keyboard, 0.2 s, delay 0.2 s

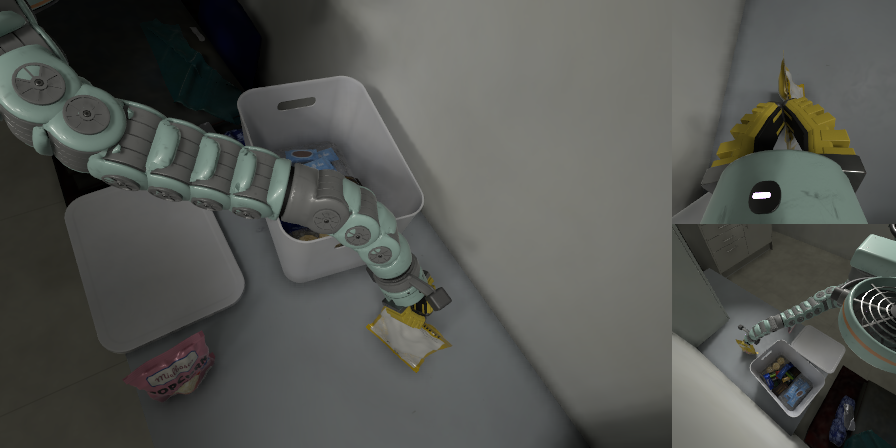R 226 649 235, 53 80 -28, -61 14 -78, 0. Camera 1285, 12 85 51, 99 -14 0

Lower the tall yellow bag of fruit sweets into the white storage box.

> a5 r44 w14 q3
